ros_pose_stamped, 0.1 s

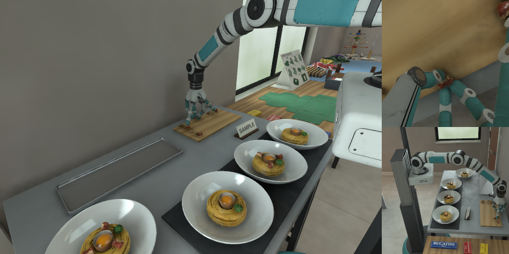R 719 -241 22, 0 0 -100, 99 -11 0, 15, tips 0 -15 148, 110 -36 132, 9 12 148, -9 13 147, -109 -35 133. Base. Camera 201 557 456, 51 -73 -46, -83 -56 -3
pose: {position: {x: 0.7188, y: -0.2412, z: 0.0219}, orientation: {x: -0.745, y: -0.667, z: -0.002, w: 0.000}}
gripper: {position: 0.0146}
thumb: {thumb_x: 0.0000, thumb_y: -0.0149, thumb_z: 0.1476}
index: {index_x: 0.1098, index_y: -0.0356, index_z: 0.1320}
middle: {middle_x: 0.0091, middle_y: 0.0123, middle_z: 0.1477}
ring: {ring_x: -0.0093, ring_y: 0.0127, ring_z: 0.1474}
little: {little_x: -0.1087, little_y: -0.0353, little_z: 0.1330}
base: {forward: 0.0000, left: 0.0000, turn_left: 0.000}

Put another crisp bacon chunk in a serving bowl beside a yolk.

pose: {position: {x: 0.7184, y: -0.2412, z: 0.0210}, orientation: {x: -0.745, y: -0.667, z: -0.001, w: 0.001}}
gripper: {position: 0.0000}
thumb: {thumb_x: 0.0000, thumb_y: -0.0124, thumb_z: 0.1461}
index: {index_x: 0.1122, index_y: -0.0366, index_z: 0.1296}
middle: {middle_x: 0.0077, middle_y: 0.0099, middle_z: 0.1462}
ring: {ring_x: -0.0078, ring_y: 0.0112, ring_z: 0.1459}
little: {little_x: -0.1120, little_y: -0.0365, little_z: 0.1296}
base: {forward: 0.0000, left: -0.0001, turn_left: 0.000}
